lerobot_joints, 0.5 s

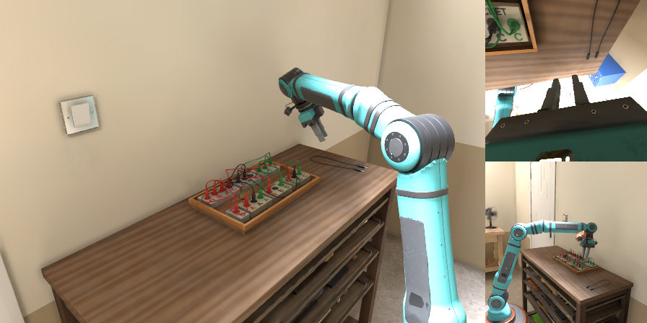R joints 10 13 78 -27 103 136, 711 -213 173, -33 -39 -86, 55 -82 17, 24. Base. Camera -187 695 632, 77 -48 -41, -54 -84 -1
{"j1.pos": 9.8, "j2.pos": 13.3, "j3.pos": 78.2, "j4.pos": -27.0, "j5.pos": 103.2, "j6.pos": 136.3, "grip.pos": 21, "forward.pos": 0.0, "left.pos": 0.0, "turn_left.pos": 0.0}

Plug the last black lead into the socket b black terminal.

{"j1.pos": 20.9, "j2.pos": 21.3, "j3.pos": 77.2, "j4.pos": -30.9, "j5.pos": 109.0, "j6.pos": 133.2, "grip.pos": 21, "forward.pos": 0.0, "left.pos": 0.0, "turn_left.pos": 0.0}
